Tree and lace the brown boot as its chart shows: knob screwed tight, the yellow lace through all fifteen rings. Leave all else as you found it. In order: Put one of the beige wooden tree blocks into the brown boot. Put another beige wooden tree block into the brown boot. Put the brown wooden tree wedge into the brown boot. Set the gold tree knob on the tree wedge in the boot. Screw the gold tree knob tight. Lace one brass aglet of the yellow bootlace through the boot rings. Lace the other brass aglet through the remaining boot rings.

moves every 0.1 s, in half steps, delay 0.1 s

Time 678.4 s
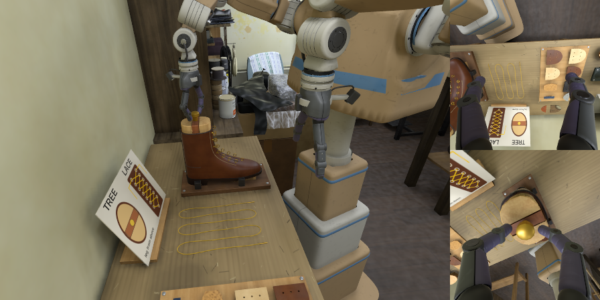C531 R472587454500600500535500594041t500471646i500529646e498495499 L545578371500600500508500400126t500575646i500426647e580499334

R503498502498392499500e499504494
R503496502498390499500e497508498
R502498504500392500500e498508496
R502498501500392500500
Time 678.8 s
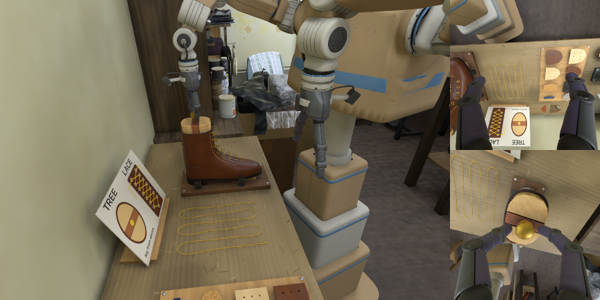C531 R473587454501600500456500590041t500471646i500529646e498495499 L545578371500600500508500400126t500575646i500426647e580499334

R502496501500398500500
R503496502500410500500
R503498502498446499500
R503498502498480499500
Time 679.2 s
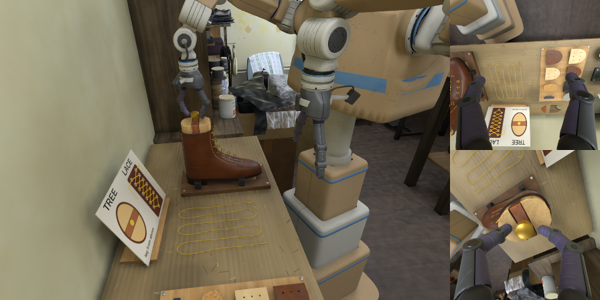C531 R472587454500600501408500540041t500471646i500529646e499493498 L545578371500600500508500400126t500575646i500426647e580499334

hold
hold
Rt500504500i500495500
hold
Rt500504500
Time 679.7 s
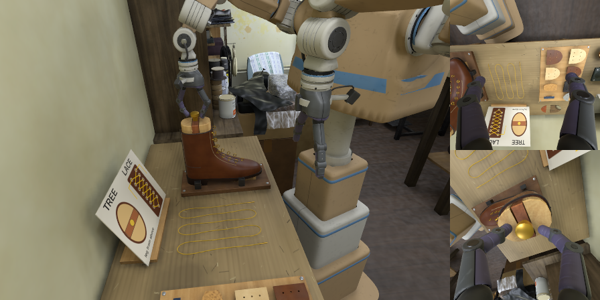C531 R472587454501600500407501537040t500472646i500528646e499493498 L545578371500600500508500400126t500575646i500426647e580499334

Rt500504500i500495500
Rt500504500i500495500
Rt500504500
Rt500504500i500495500
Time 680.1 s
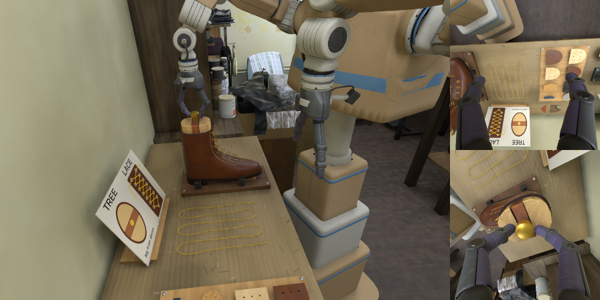C531 R472587454501600500407501537029t500477646i500522646e499493498 L545578371500600500508500400126t500575646i500426647e580499334

Rt500505498i500491497
Rt500517493i500474489
Rt500528486i500460477
R503498502500506500500t500530484i500458474
R503496502500542500500t500530484i500458474
R503496502502580501500t500530485
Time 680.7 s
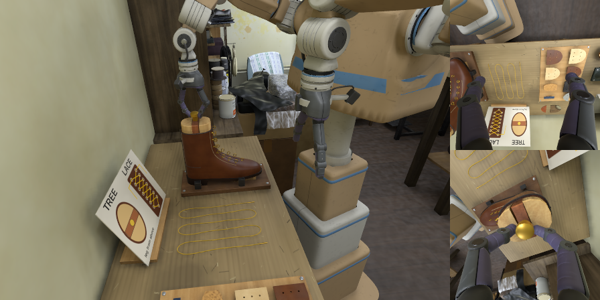C531 R472587454501600500408501539023t500480645i500519646e499493498 L545578371500600500508500400126t500575646i500426647e580499334

R503496502502604501500
R502496501499614502500
R502496501500616500500
R503496502500618500500
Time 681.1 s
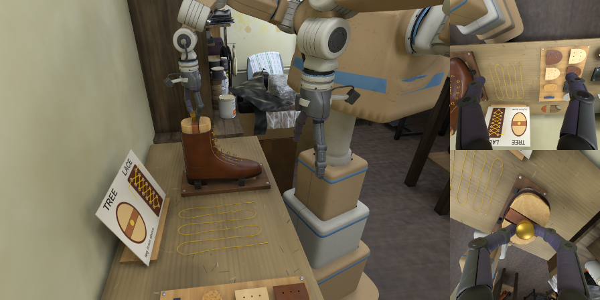C531 R472587454500600500455500589023t500480645i500519646e497497499 L545578371500600500508500400126t500575646i500426647e580499334

R503496502502618501500
R503496502502618501500e499508494
R503496502500616500500e503496492
R503496502500616500500e503496492
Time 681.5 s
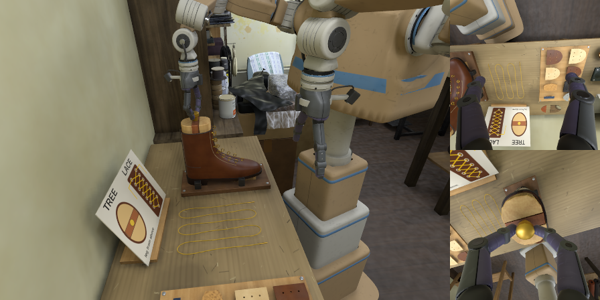C531 R472587454500600500539500592023t500480645i500519646e496500500 L545578372500600500508500400126t500575646i500426647e580499334

R503496500500616500500
R503496502500616500500e500504493
R503496502500616500500e502498494
R503496502502618501500e501500491
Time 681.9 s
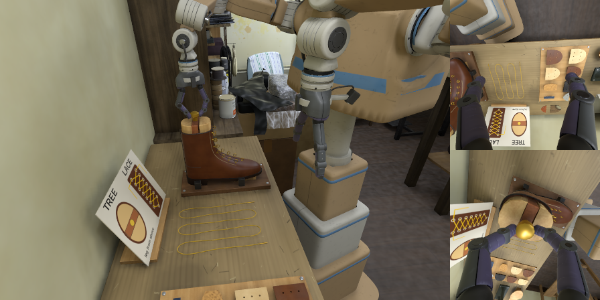C531 R472587454500600500596500529023t500480645i500520646e496500500 L545578372500600500508500400126t500575646i500426647e580499334

R504496501500614500500e501500491
R504496501500614500500
R503496502500618500500e500504493
R503496502500618500500e503496492
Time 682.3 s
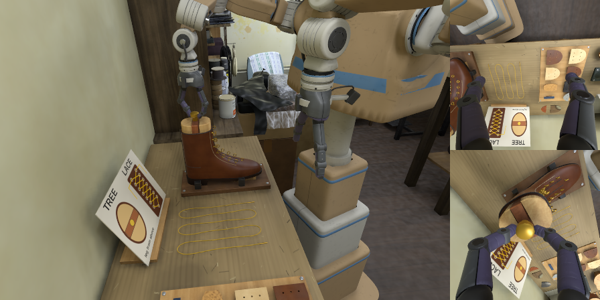C531 R472587454500600500584500446023t500480645i500519646e496500500 L545578371500600500508500400126t500575646i500426647e580499334

R503496502500618500500
R503494502500616500500e500502493
R503496502500616500500e503496492
R503496502500614500500e501500491
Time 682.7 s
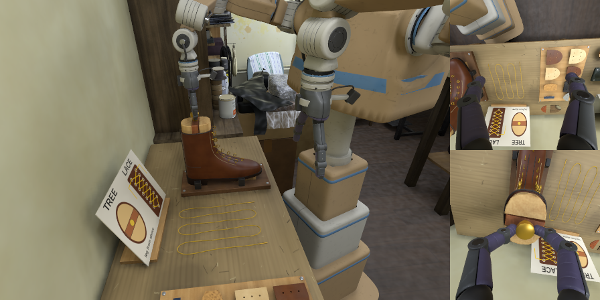C531 R472587454500600500511500401023t500480645i500520646e496500500 L545578372500600500508500400126t500575646i500426647e580499334

R503496502500616500500e501502491
R503496502500616500500
R503496502500610500500e500502493
R503496502500596500500
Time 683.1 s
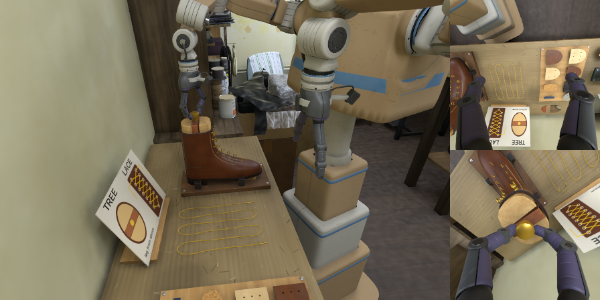C531 R472587454500600500432500427023t500480645i500520646e496500500 L545578371500600500508500400126t500575646i500426647e580499334

R503496502500558500500
R503496502500522500500
hold
hold
